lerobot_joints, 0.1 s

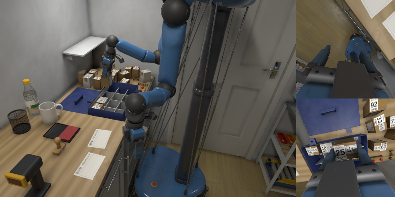R joints -24 12 104 -6 -105 23, 501 -49 1036, 21 -1 -98, -1 -100 1, 69. L joints 75 -6 119 0 -113 -40, 160 510 1000, 0 0 -100, 56 -83 0, 94. Torso joints 833. Base. Camera 11 1117 1639, 14 -83 -53, -98 -21 6
{"right_j1.pos": -24.3, "right_j2.pos": 11.5, "right_j3.pos": 104.3, "right_j4.pos": -5.7, "right_j5.pos": -104.9, "right_j6.pos": 23.0, "right_grip.pos": 73, "left_j1.pos": 74.7, "left_j2.pos": -6.0, "left_j3.pos": 119.2, "left_j4.pos": -0.1, "left_j5.pos": -113.3, "left_j6.pos": -40.4, "left_grip.pos": 100, "t1.pos": 833.2, "forward.pos": 0.0, "left.pos": 0.0, "turn_left.pos": 0.0}

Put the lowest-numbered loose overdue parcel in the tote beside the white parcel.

{"right_j1.pos": -27.4, "right_j2.pos": 11.3, "right_j3.pos": 102.7, "right_j4.pos": -5.9, "right_j5.pos": -103.4, "right_j6.pos": 26.2, "right_grip.pos": 70, "left_j1.pos": 74.7, "left_j2.pos": -6.1, "left_j3.pos": 119.3, "left_j4.pos": -0.1, "left_j5.pos": -113.3, "left_j6.pos": -40.4, "left_grip.pos": 100, "t1.pos": 833.2, "forward.pos": 0.0, "left.pos": 0.0, "turn_left.pos": 0.0}
